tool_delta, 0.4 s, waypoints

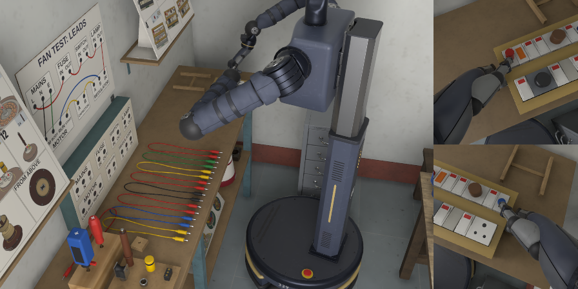R 83 1103 1851, 27 85 -45, -89 40 22, 0, tips 64 96 80, 24 81 105, 5 84 111, -13 78 106, -31 69 91. L 19 1104 1605, 45 85 26, 89 -39 -24, 0, tips 64 -95 80, 23 -80 105, 5 -84 111, -13 -79 106, -32 -69 91. Base. Camera 1947, -2 63 78, 100 3 0

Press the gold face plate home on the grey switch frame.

R517497498499500500500t500501499i500500500m500500500r500500500l500500500 L517503497t499499500i500500499m500500500r500500500l500500500 B500500500
